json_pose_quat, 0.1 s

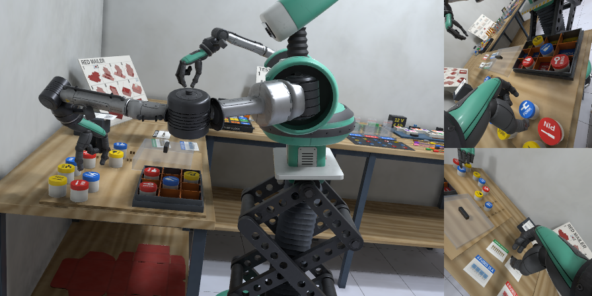R 417 -341 1044, 1 0 -100, 91 41 1, 16, tips 15 31 124, 24 62 125, 6 62 125, -10 40 66, -22 39 59. L 565 239 888, 0 -1 -100, 50 87 -1, 37, tips 15 -11 124, 15 -82 125, 7 -44 74, -10 -40 66, -21 -39 60. Camera 169 1317 1298, 5 -96 -28, -99 -9 13
{"right": {"position": [0.417, -0.341, 1.044], "rotation": [0.005, 0.542, 0.841, 0.003], "gripper": 0.016, "thumb": [0.015, 0.031, 0.124], "index": [0.024, 0.062, 0.125], "middle": [0.006, 0.062, 0.125], "ring": [-0.010, 0.040, 0.066], "little": [-0.022, 0.039, 0.059]}, "left": {"position": [0.565, 0.239, 0.888], "rotation": [0.004, 0.257, 0.966, -0.006], "gripper": 0.037, "thumb": [0.015, -0.011, 0.124], "index": [0.015, -0.082, 0.125], "middle": [0.007, -0.044, 0.074], "ring": [-0.010, -0.040, 0.066], "little": [-0.021, -0.039, 0.060]}}

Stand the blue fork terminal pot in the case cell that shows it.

{"right": {"thumb": [0.015, 0.032, 0.124], "middle": [0.006, 0.061, 0.125], "little": [-0.021, 0.039, 0.059]}, "left": {"position": [0.566, 0.239, 0.881], "thumb": [0.014, -0.011, 0.124], "middle": [0.007, -0.044, 0.073]}}
